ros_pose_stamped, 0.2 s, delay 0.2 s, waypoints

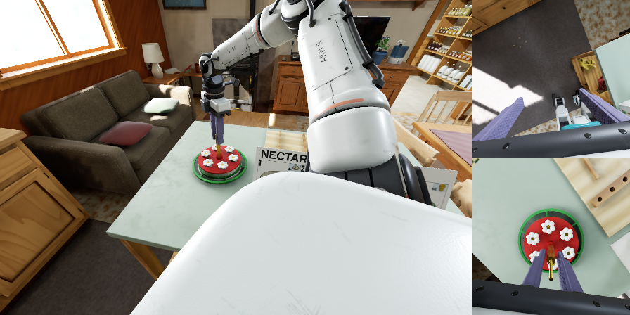R 442 -550 139, 0 1 -100, -85 52 0, 28. L 464 177 409, 0 0 -100, 0 -100 0, 128. Base. Head -62 40. Camera 110 -75 526, 36 -68 -64, -88 -47 0
right_pose: {position: {x: 0.4422, y: -0.5495, z: 0.1395}, orientation: {x: -0.489, y: 0.872, z: 0.003, w: 0.001}}
right_gripper: {position: 0.0281}
left_pose: {position: {x: 0.4640, y: 0.1768, z: 0.4087}, orientation: {x: 1.000, y: 0.000, z: 0.000, w: 0.001}}
left_gripper: {position: 0.1280}
base: {forward: 0.0000, left: 0.0000, turn_left: 0.000}
head: {pan: -1.082, tilt: 0.697}

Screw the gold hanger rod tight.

right_pose: {position: {x: 0.4424, y: -0.5491, z: 0.1394}, orientation: {x: -0.670, y: 0.743, z: 0.003, w: 0.001}}
left_pose: {position: {x: 0.4638, y: 0.1771, z: 0.4090}, orientation: {x: 1.000, y: 0.000, z: 0.000, w: 0.000}}
head: {pan: -1.081, tilt: 0.697}
